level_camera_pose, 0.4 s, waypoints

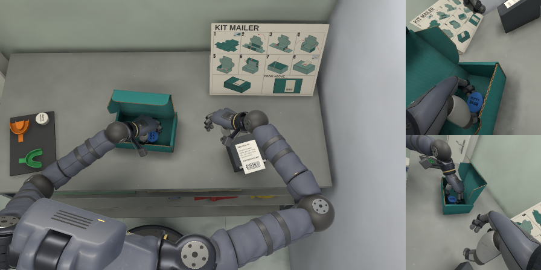R 61 1175 466, -13 98 -12, -71 0 71, 45, tips 15 17 125, 24 77 125, 7 77 125, -10 40 66, -21 39 59. L -183 1295 500, 0 100 0, -71 0 -70, 35, tips 16 -22 124, 23 -74 125, 6 -71 125, -10 -43 56, -22 -42 51. Base. Camera 1314, 1 93 36, 100 -1 0
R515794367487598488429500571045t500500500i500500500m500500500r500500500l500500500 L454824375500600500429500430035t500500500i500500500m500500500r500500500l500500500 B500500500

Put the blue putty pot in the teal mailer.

R515794367488598488429500571045m500501500 Lt500501500i500499500m500499500
